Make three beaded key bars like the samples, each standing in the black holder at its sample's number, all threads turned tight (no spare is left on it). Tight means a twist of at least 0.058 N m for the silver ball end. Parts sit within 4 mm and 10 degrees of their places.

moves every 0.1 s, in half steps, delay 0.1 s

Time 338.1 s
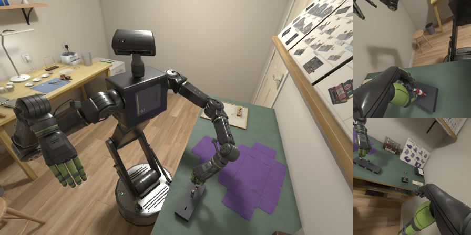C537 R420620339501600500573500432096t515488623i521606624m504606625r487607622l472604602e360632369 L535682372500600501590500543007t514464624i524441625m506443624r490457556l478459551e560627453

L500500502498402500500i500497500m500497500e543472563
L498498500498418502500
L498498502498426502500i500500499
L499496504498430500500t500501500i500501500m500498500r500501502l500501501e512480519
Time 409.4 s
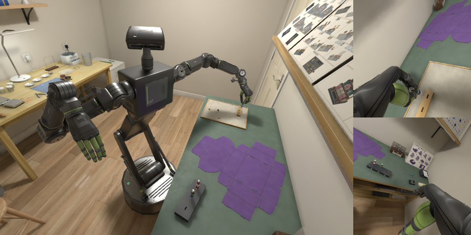C537 R426620363500600500572500430096t515488623i521606624m504606625r487607622l472604602e367632393 L641672542500600499444500583002t515461623i524446625m506443624r490457556l478458551e558603575

B502499471
B502499462
L500498498502500498500 B502499454
B503498445
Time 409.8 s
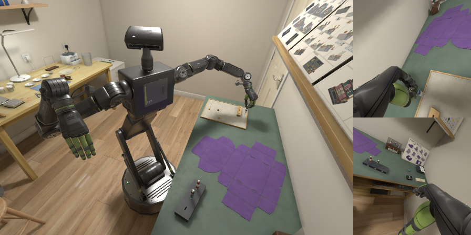C537 R411620367500600500563500422096t515488623i521606624m504606625r487607622l472604602e357632403 L647672518500600500454500589002t515461623i524446625m506443625r490457556l478458551e567603563

L498496500 B503498439
B504498433
B504498427
B504497424
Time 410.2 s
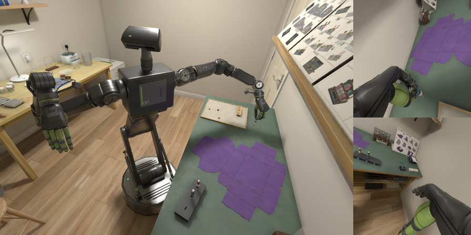C537 R388620377500600500545500411096t515488623i521606624m504606625r487607622l472604602e344632422 L650672477500600500473500596002t515461623i524446625m506443625r490457556l478458551e581603539

B504497421
B504498419
B504498418
Lt500489496m500508496 B504497419
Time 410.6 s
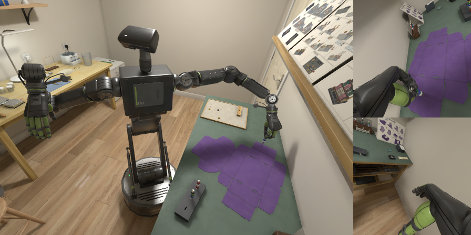C537 R367620392500600500525500403096t515488623i521606624m504606625r487607622l472604602e332632449 L644672435500600500494500600002t515461623i524446625m506443625r490457556l478458551e590603506

B504497419
B504498423
B504498427
B504498432
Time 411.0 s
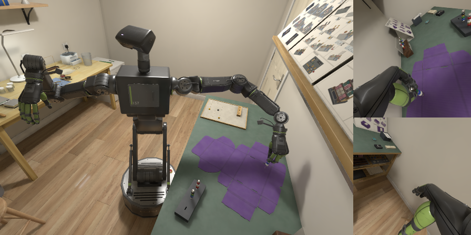C537 R348620414500600500502500400096t515488623i521606624m504606625r487607622l472604602e327632478 L627672391500600500517500598002t515461623i524446625m506443624r490457556l478458551e592603473

B503498438
B503498444
B502499452
B502499460
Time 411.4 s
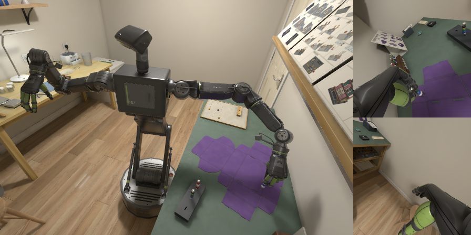C537 R337620434500600499484500401096t515488623i521606624m504606625r487607622l472604602e328632498 L607672360500600500535500594002t515461623i524446625m506443624r490457556l478458551e588603449

B501499468
B501499479
B501500489
hold
